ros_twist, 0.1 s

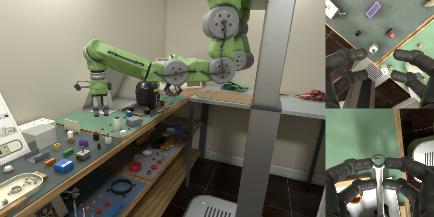R 469 -341 874, 2 -8 -100, -98 19 -3, 13, tips 18 -16 130, 18 14 130, -18 11 130, -18 -12 130. L 496 389 948, 1 -2 -100, 71 -71 2, 35, tips 18 26 131, 18 -25 131, -18 -26 131, -18 25 130. Base. Camera -92 1079 1248, 39 -87 -29, -91 -41 2

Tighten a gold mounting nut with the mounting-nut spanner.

right_twist: {linear: {x: 0.033, y: -0.029, z: 0.010}, angular: {x: 0.01, y: 0.00, z: 0.29}}
right_gripper: {position: 0.000}
right_thumb: {thumb_x: 0.000, thumb_y: 0.000, thumb_z: 0.000}
right_index: {index_x: 0.000, index_y: 0.000, index_z: 0.000}
right_middle: {middle_x: 0.000, middle_y: 0.000, middle_z: 0.000}
right_ring: {ring_x: 0.000, ring_y: 0.000, ring_z: 0.000}
left_twist: {linear: {x: -0.002, y: 0.004, z: -0.001}, angular: {x: 0.00, y: 0.00, z: 0.00}}
left_gripper: {position: 0.036}
left_thumb: {thumb_x: 0.000, thumb_y: 0.000, thumb_z: 0.000}
left_index: {index_x: 0.000, index_y: 0.000, index_z: 0.000}
left_middle: {middle_x: 0.000, middle_y: 0.000, middle_z: 0.000}
left_ring: {ring_x: 0.000, ring_y: 0.000, ring_z: 0.000}
cmd_vel: {linear: {x: 0.000, y: 0.000}, angular: {z: 0.00}}
